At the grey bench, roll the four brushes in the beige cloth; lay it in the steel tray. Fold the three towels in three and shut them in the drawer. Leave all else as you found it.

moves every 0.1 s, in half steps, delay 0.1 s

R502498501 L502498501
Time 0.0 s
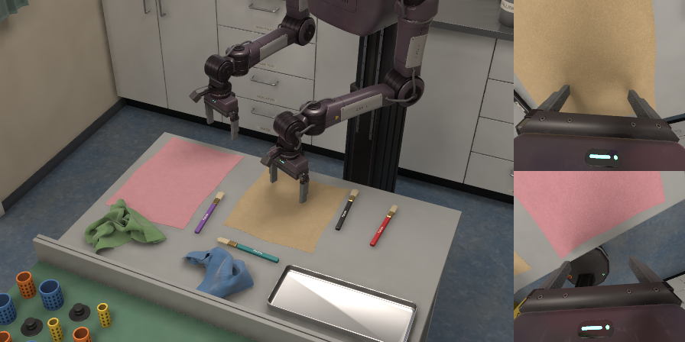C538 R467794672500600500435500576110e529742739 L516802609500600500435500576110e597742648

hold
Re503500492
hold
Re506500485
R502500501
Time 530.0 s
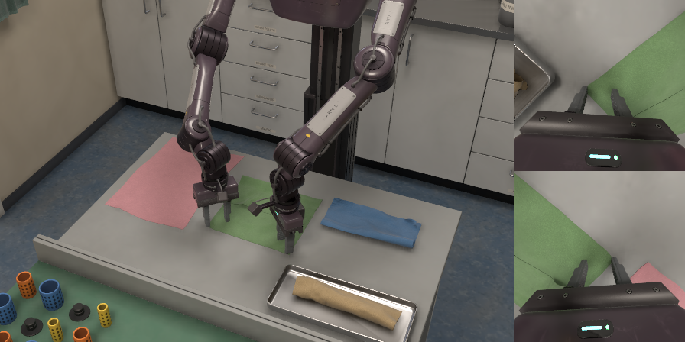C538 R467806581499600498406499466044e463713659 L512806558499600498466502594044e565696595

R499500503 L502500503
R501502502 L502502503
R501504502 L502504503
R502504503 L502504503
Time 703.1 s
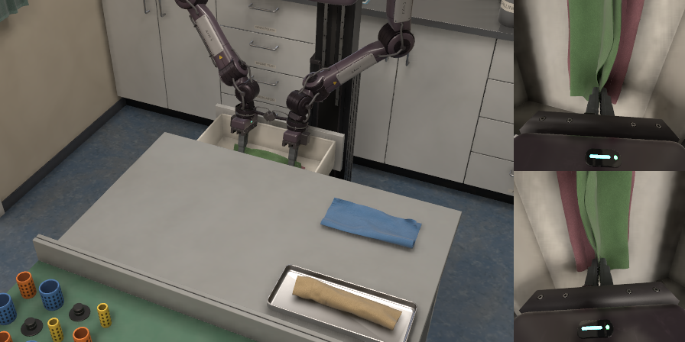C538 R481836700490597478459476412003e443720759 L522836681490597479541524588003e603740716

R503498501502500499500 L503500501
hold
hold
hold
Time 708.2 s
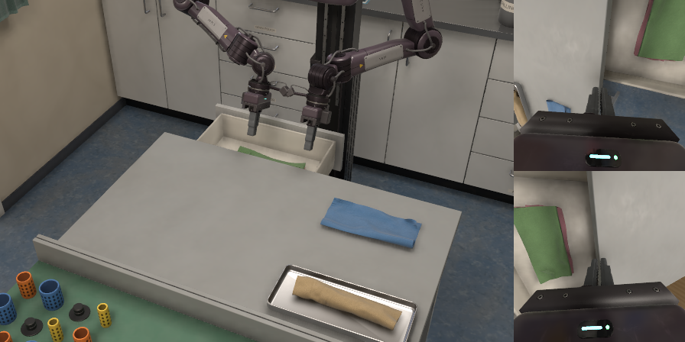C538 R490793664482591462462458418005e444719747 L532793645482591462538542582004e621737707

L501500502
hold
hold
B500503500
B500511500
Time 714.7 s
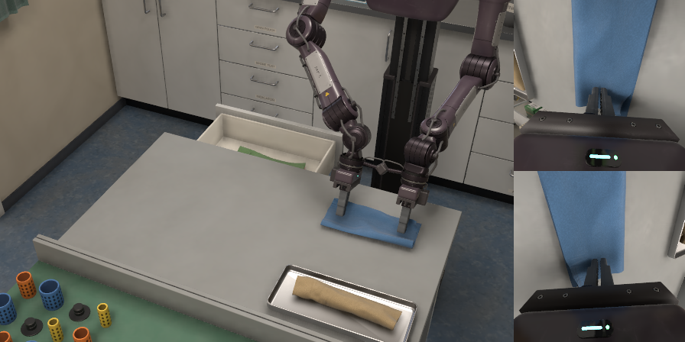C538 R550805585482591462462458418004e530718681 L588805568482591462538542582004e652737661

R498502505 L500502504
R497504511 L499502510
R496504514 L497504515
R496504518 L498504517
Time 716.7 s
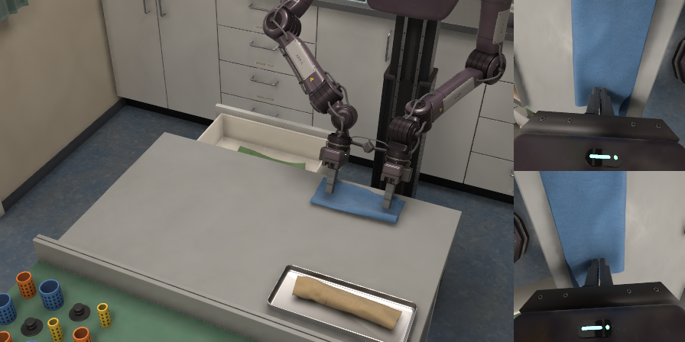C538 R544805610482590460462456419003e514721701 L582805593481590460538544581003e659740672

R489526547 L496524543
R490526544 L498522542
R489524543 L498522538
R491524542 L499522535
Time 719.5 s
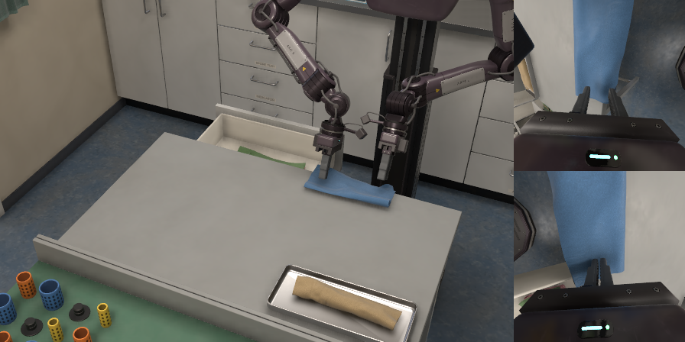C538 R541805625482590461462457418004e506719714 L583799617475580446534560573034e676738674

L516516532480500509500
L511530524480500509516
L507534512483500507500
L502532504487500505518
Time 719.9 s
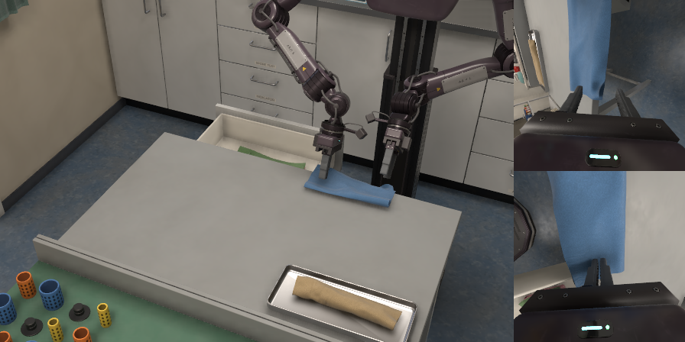C538 R541805625482590461462457418004e506719714 L586802623471570435530571564062e681737677

L493524488493500504500
L488516475
L491508480
hold
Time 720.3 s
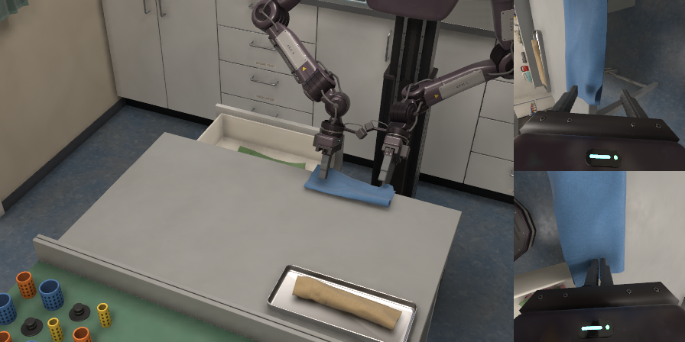C538 R541805625482590461462457418004e506719714 L585808620469565431527576559080e678738677

hold
hold
L497496490500500500507
L491494480498502501513
L487494477
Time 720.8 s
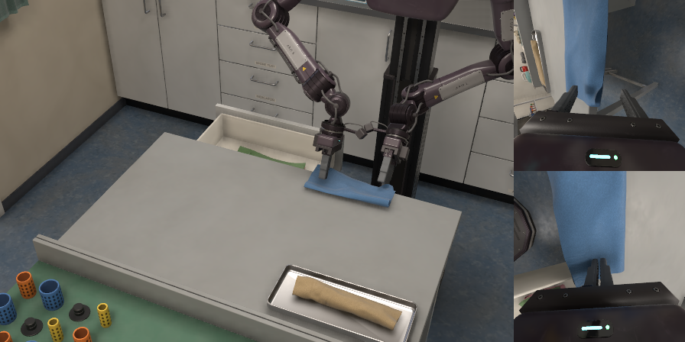C538 R541805625482590461462457418004e506719714 L584808620469565431528576559080e678738676

L488496479498500501515
L488498479
L490498478
L490498478
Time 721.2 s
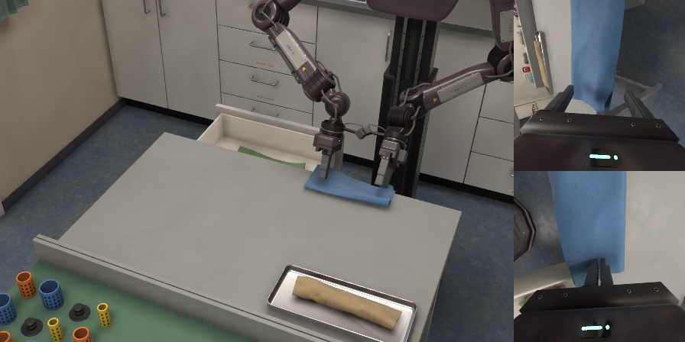C538 R541805625482590461462457418004e506719714 L582807614468564430527577558095e675738674

L491498480
L490498478
L490500478
hold
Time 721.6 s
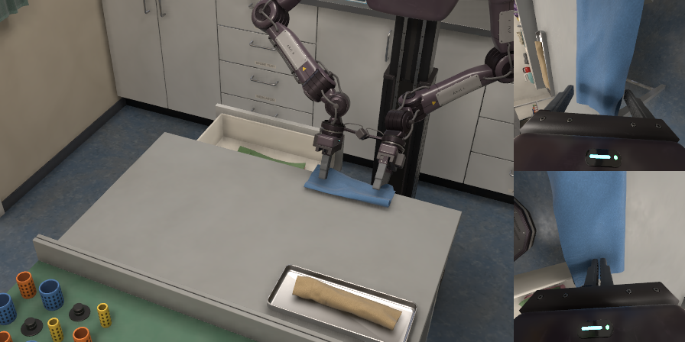C538 R541805625482590461462457418004e506719714 L579807609468564430527577558095e673738672

L499498498
hold
hold
hold
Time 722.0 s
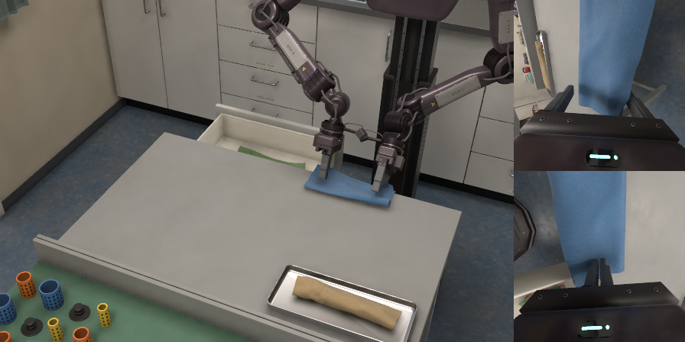C538 R541805625482590461462457418004e506719714 L578807608468564431527577558095e672739671

hold
L500500500
L500502500
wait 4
L504498507500500500493
L507498512500500500485
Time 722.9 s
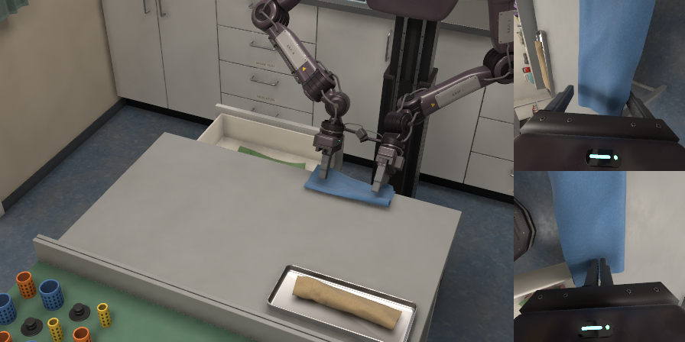C538 R541805625482590461462457418004e506719714 L578807608468564430527577558095e672739671

L507498512
L504498511500500500478
L503498510
L504498507500500500491
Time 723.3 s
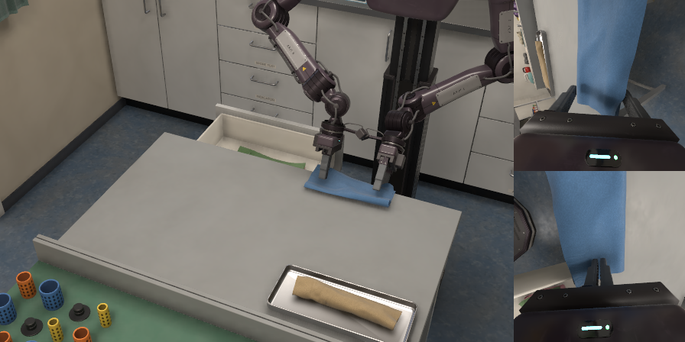C538 R541805625482590461462457418004e506719714 L579807610468564431527577558078e673738672

L505496504
L503496505500500500495
L502496504
L502494504498500501496
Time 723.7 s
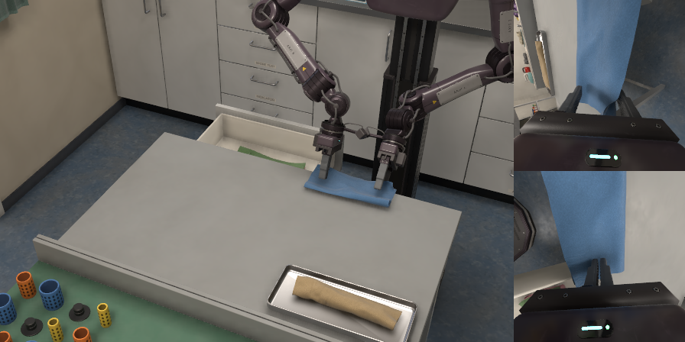C538 R541805625482590461462457418004e506719714 L580806611468565431527576558064e674738673

hold
L502496504500500500495
L502496504
L502496504500500500494
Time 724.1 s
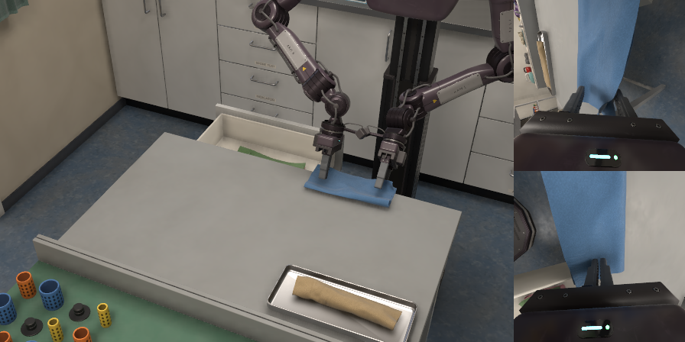C538 R541805625482590461462457418004e506719714 L580805611468564430527577558055e675738673

L502494504
L503494505500500500492
L501494506
L502494508500500500493
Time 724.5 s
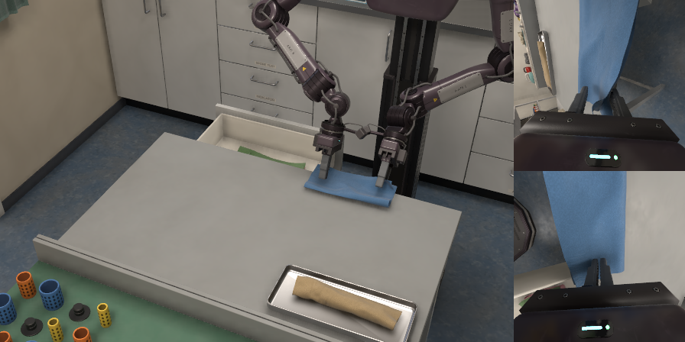C538 R541805625482590461462457418004e506719714 L581804612468564430527577558041e676738673

L504494507
L504494507
hold
L501498502
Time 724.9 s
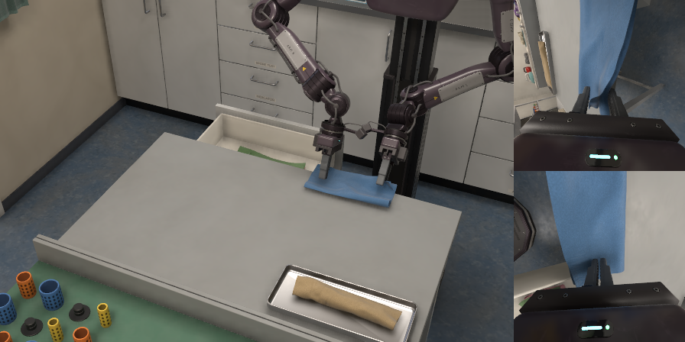C538 R541805625482590461462457418004e506719714 L581803613468564430527577558034e676738674

hold
hold
L499498498500500500497
L497498495
hold
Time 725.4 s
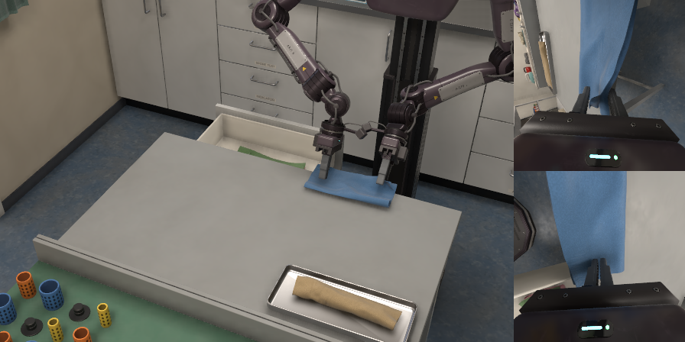C538 R541805625482590461462457418004e506719714 L581803613468564430527577558034e676738673

L499500498501500502492
hold
L502498499500500500493
L501500502
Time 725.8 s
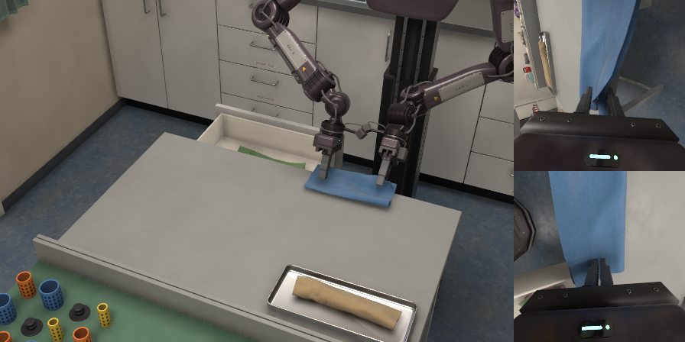C538 R541805625482590461462457418004e506719714 L581803613467564431527577558020e676738673

hold
hold
L501500502500500500493
L501502502
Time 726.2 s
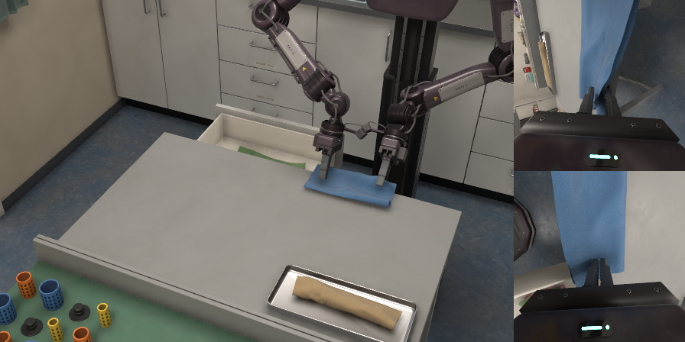C538 R541805625482590461462457418004e506719714 L581803613467564431527577558015e676738673

L501502502500500500493
L502502504
L505502504500500500495
L505504504
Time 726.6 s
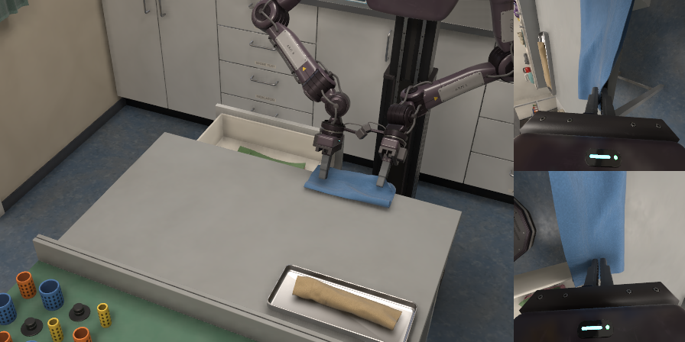C538 R542805625482590461462457418004e506719714 L581804613467564431527576558004e676738673

hold
L502502504
hold
hold
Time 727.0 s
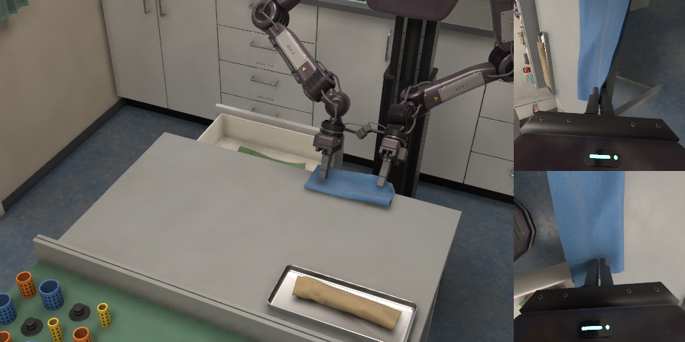C538 R542805625482590461462457418004e506719714 L581804614467564431527577558004e676738674

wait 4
R500492504500500500500
R499484507498500501505
R497480504496500502500
R500480504495500503511
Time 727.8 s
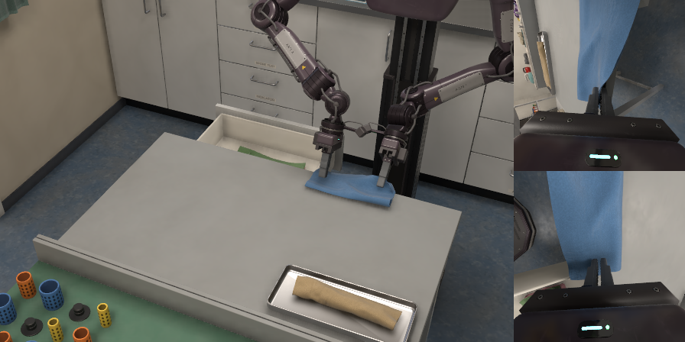C538 R541803626482590460462456419005e505719715 L581804614467564431527577558004e676738674

R506482511489500506500
R512488521484500509516
R519492538480498509500
R524492548480498509509
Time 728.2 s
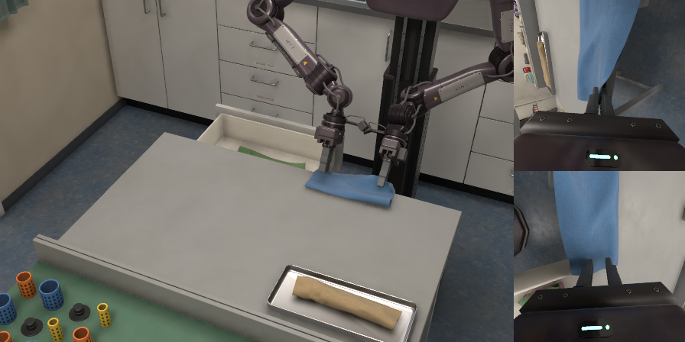C538 R542800628478586454464449422025e502716716 L581804614467564431527577558004e677738674

R525494550480500509500
R522500545478502510515
R516516537478502510500
R510530526479500512516
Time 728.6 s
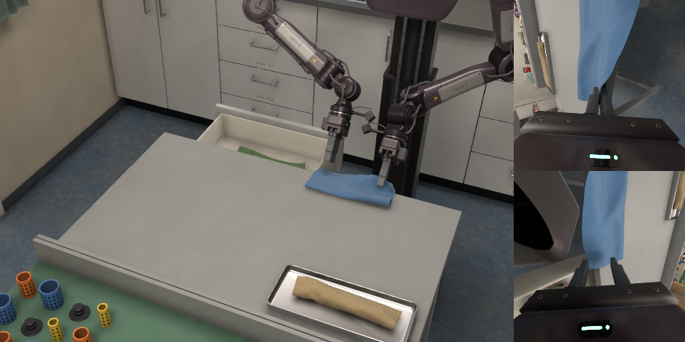C538 R547799638473576441468435431048e498710711 L581804614467564431527577558004e677738674

R505534513482500510500e542532465
R502530504487500505517e536538499
R495524491492502502500
R488516479
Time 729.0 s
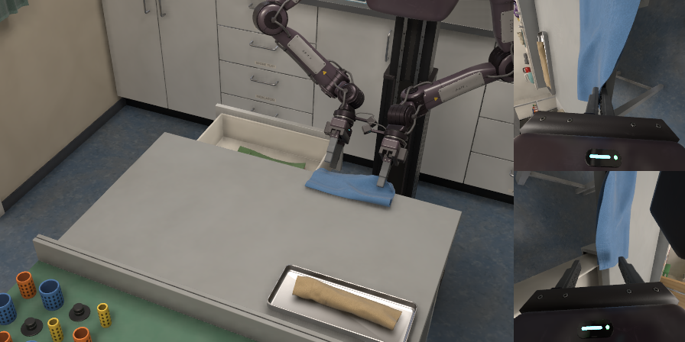C538 R548806641469566432473425440078e506715703 L581804614467564431527576558004e677738674

R490508482500500500500
R497504495
hold
hold
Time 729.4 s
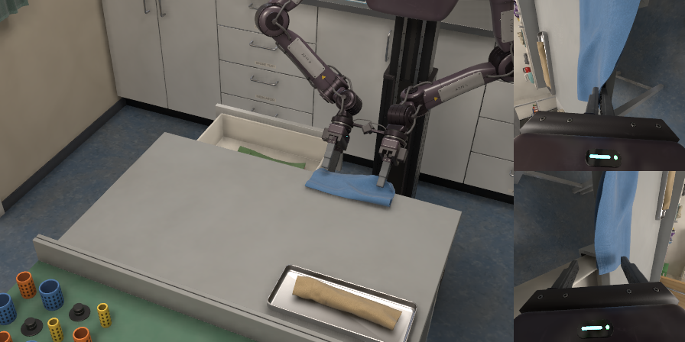C538 R546808638468565431473424441080e507716704 L581804614467564431527576558004e676738674

hold
hold
R503498501
R504498500
hold
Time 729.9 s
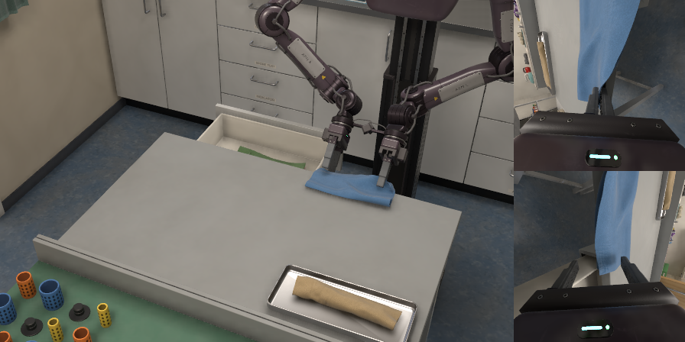C538 R546808638468565431473424441080e507716704 L581804614467564431527577558004e677738674

hold
hold
R497496490498500501506
R492490482498500501512
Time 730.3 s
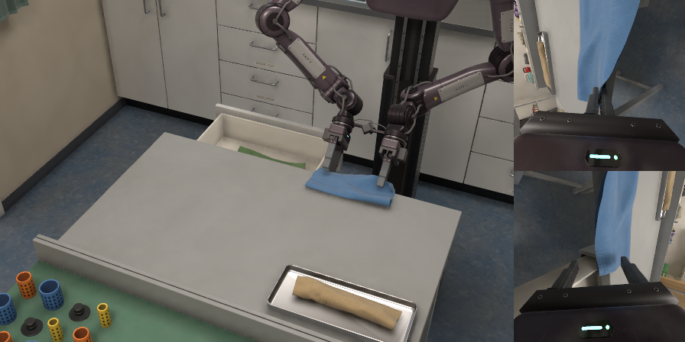C538 R547808637468565431473424441080e507717703 L581804614467564431527577558004e677738674

R492490477
R490492478498500501513
R490496478
R490496478500500500506
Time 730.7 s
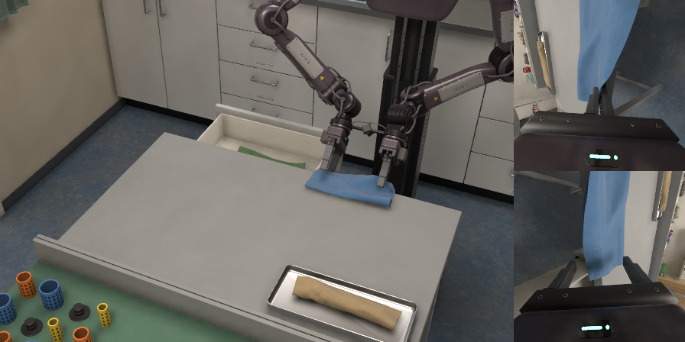C538 R544806632468564430473423442093e506716703 L581804614467564431527577558004e677738674

R490498478
R490498478
R495498487
hold
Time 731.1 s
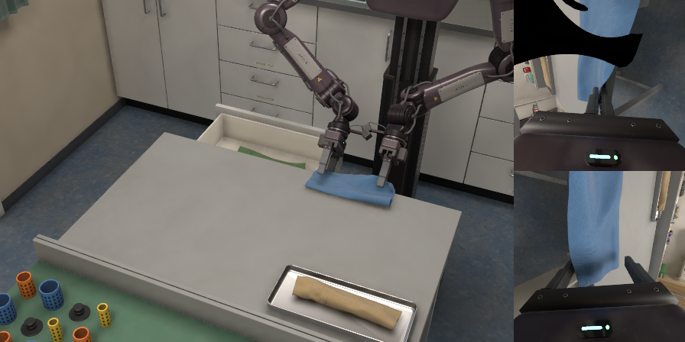C538 R542806627468564431473423442094e506715704 L581804614467564431527577558004e677738674

R501498502
hold
R501500502500500500490
R502498504
R504498507500502500479
R507498508
R507498508498500501482
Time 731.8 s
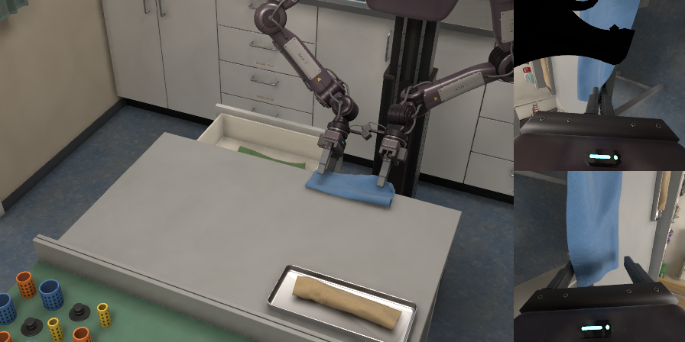C538 R542806628467564431473423442084e505715704 L581804614467564431527577558004e677738674

R504496507
R503496505500500500496
R503496505
R503496505500500500496
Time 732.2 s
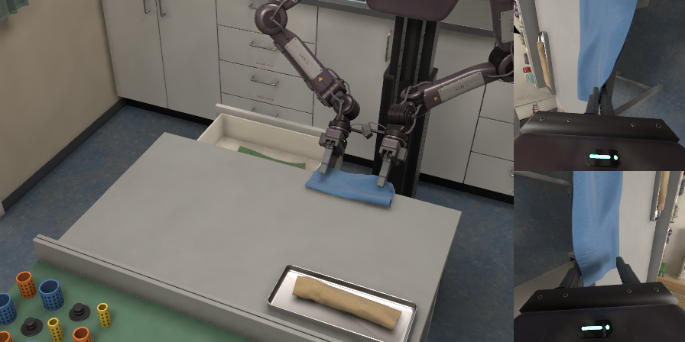C538 R543806629467564431473423442062e506715704 L581804614467564431527577558004e677738674

R503496505
R502496504500500500496
R502494504
R502494504500500500496
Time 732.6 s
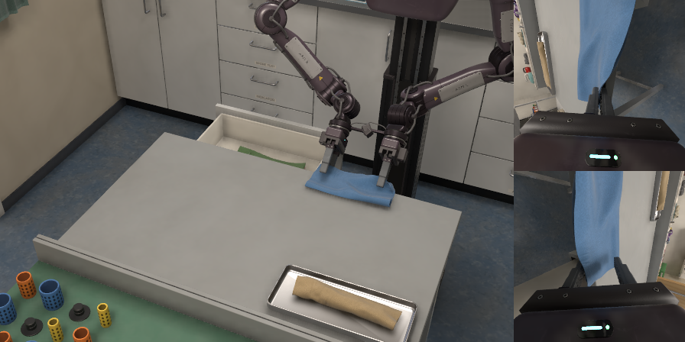C538 R543805630467564431473423442054e505715704 L581804614467564431527577558004e677738674

hold
R501496502500500500495
R502494504
R504494503498500501495
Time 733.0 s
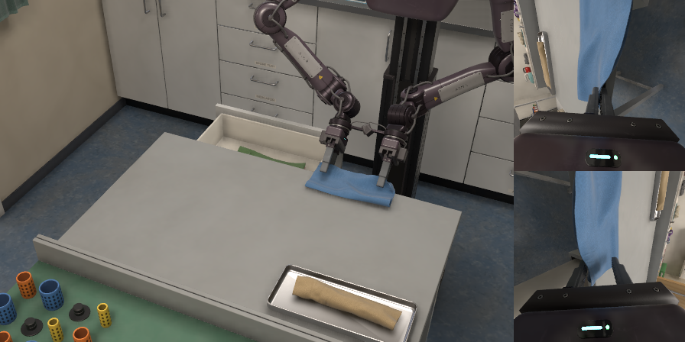C538 R543805630467564431473423442045e505715704 L581804614467564431527577558004e677738674

R504494503
R505494504500500500494
R503494505
R503494505
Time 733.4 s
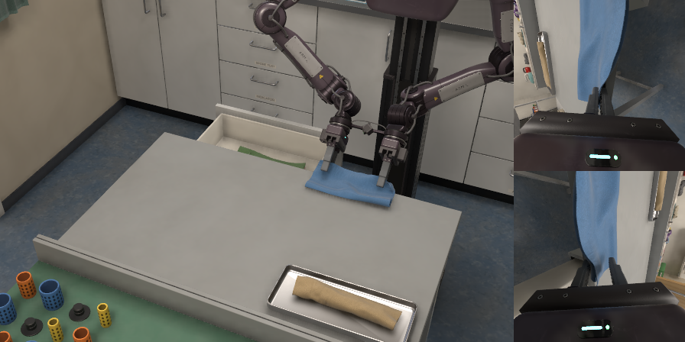C538 R544804630467564430473423442034e505714704 L581804614467564431527577558004e677738674

hold
hold
hold
R500498500500500500497
R499498498
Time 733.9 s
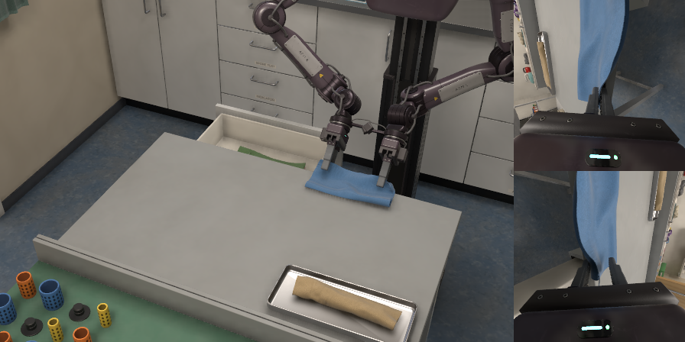C538 R544803631467564431473423442034e505714704 L581804614467564431527577558004e677738674

R501498497
R501498497
hold
R501500502500498500497
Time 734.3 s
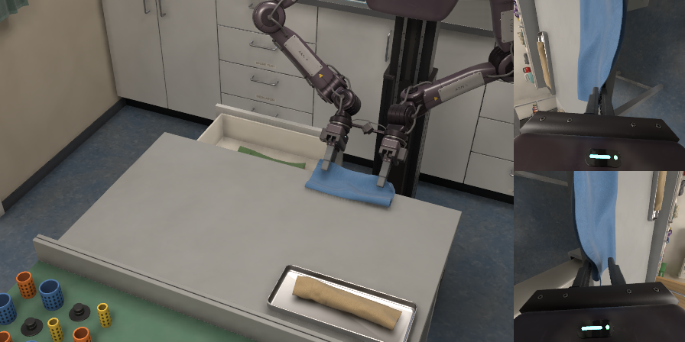C538 R544803630467564431473423442031e504714704 L581804614467564431527577558004e677738674

R501500502500498500490
R501500502500500500500
R501500502500500500493
hold
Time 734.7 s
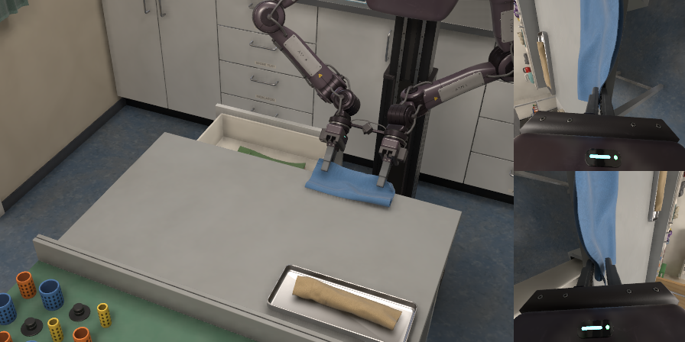C538 R544803630468564430473423442015e504714704 L581804614467564431527577558004e677738674

R502502504500500500493
hold
R503502505500500500495
R503502505
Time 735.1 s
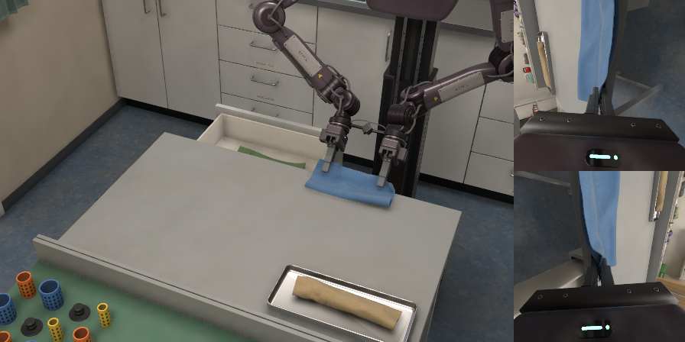C538 R544804630468564430473423442004e504714704 L581804614467564431527577558004e677738674

R504504507
hold
hold
hold
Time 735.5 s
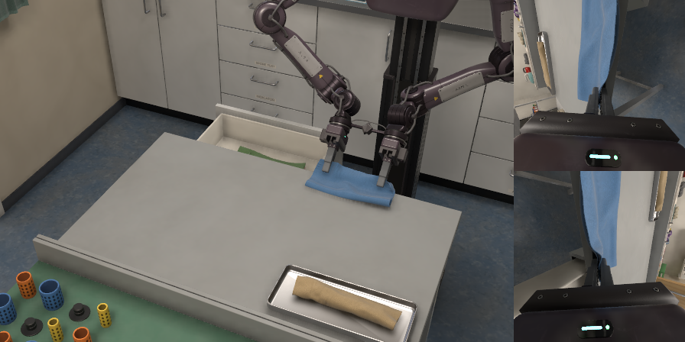C538 R544804631468564430473423442004e505715704 L581804614467564431527577558004e677738674

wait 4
R504486507506502499500 L502482504504500498500
R505470509511502496500e475480514 L503464505509500495500
R504460507515500494500 L504458507512500493500
R505460509515500494500 L503460510513500495500
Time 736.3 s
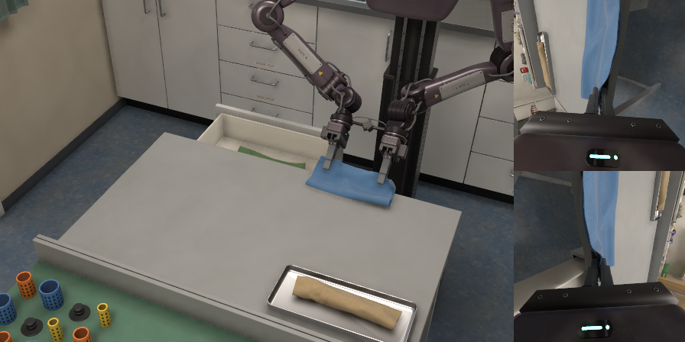C538 R544801632468567433472426439004e502713705 L581801614469567433529574561004e678738673

R505460513514500492500 L502460512513500495500
R504460516514500492500 L504460516514500492500
R503462519514500492500 L504462516514500492500
R504466520515500494500 L504468520515500494500
